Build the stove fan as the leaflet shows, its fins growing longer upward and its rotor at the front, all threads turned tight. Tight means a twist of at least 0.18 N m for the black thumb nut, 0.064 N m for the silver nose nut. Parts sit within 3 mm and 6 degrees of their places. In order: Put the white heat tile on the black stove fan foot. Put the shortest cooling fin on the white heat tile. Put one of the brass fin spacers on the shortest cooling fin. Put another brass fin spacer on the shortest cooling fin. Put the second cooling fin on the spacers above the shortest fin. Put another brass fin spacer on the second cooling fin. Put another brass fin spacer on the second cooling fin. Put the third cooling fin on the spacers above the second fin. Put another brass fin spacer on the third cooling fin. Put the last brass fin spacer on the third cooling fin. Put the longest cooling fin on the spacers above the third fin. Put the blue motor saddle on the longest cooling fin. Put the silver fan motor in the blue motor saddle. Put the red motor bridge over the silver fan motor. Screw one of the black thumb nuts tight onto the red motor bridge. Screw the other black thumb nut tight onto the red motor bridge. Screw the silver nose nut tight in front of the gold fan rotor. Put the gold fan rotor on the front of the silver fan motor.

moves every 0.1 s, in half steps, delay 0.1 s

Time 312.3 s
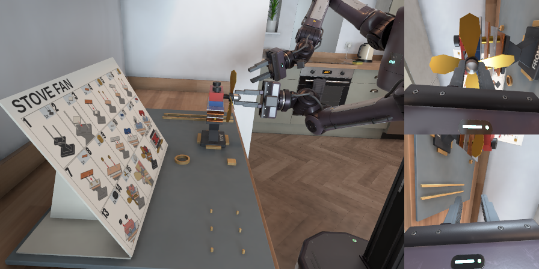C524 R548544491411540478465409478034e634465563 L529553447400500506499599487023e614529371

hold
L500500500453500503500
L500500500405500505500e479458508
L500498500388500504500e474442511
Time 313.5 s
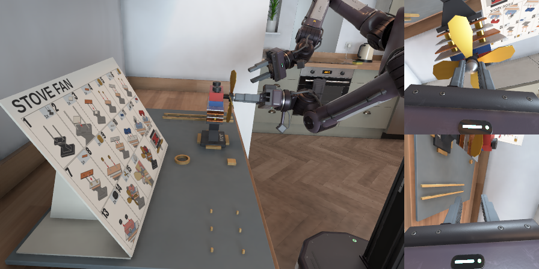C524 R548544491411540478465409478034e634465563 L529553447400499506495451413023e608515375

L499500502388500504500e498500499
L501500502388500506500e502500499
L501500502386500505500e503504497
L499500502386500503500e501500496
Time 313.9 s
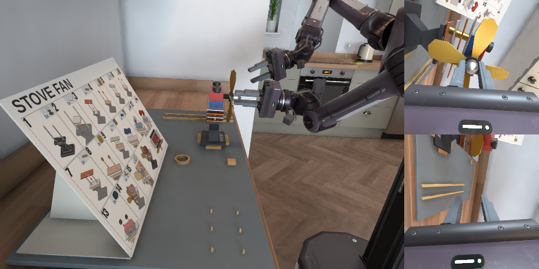C524 R548544491411540478465409478034e634466563 L529553447400499505500402480023e607514376

L499500502388500504500e504502495
L502500501388500504500e507508492
L502502501386500503500e504506495
L500500500386500503500e501502496
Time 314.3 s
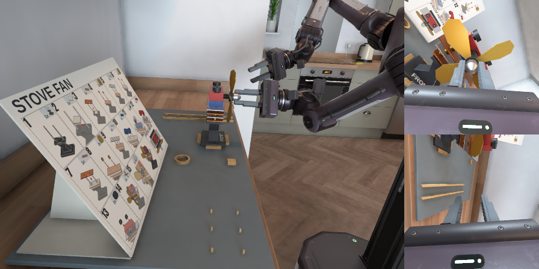C524 R548544491411540478465409478034e634466563 L529552447400499505504421561023e607515376

L500500500388500506500e503500497
L500502500388500506500e500500500
L500500500388500504500e501498496
L500500500386500503500e499494498
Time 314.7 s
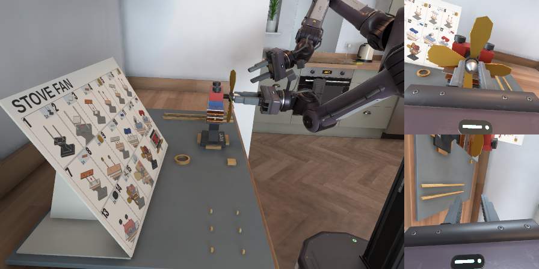C524 R548544491411540478465409478034e634466563 L529552447400499506506484598023e607514376

L500502500388500506500
L500502500388500506500
L500500500394500504500
L500500500435500501500
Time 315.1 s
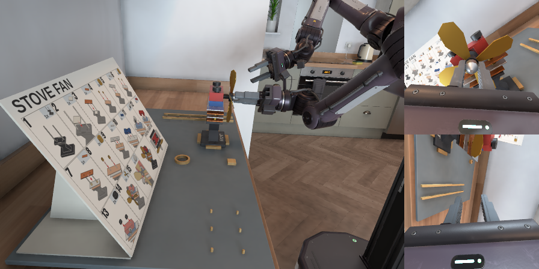C524 R548544491411540478465409478034e634466563 L529553447400499506504571570023e605506379

L500500500477500499500
hold
hold
L500500500500500500510
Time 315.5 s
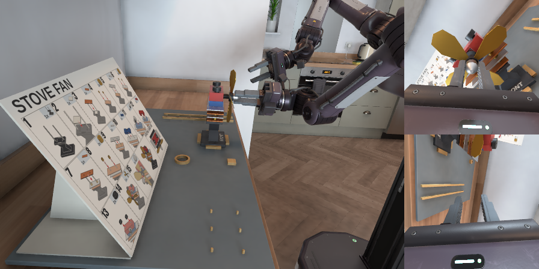C524 R548544491411540478465409478034e634466563 L529553447400500506503583555023e604501381

L500500500500500500508
hold
hold
L504500499508500500500
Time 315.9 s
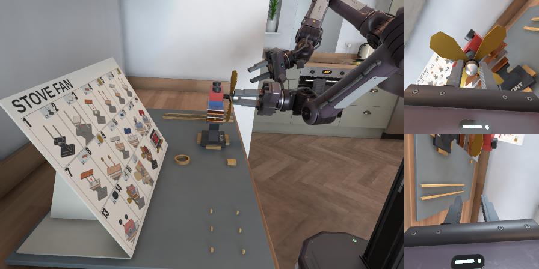C524 R548544491411540478465409478034e634466563 L528553447400500506503584555031e604501381

L506498500547500497500
L506498500589502496500
L506498495606500495500
L504498495610500496500
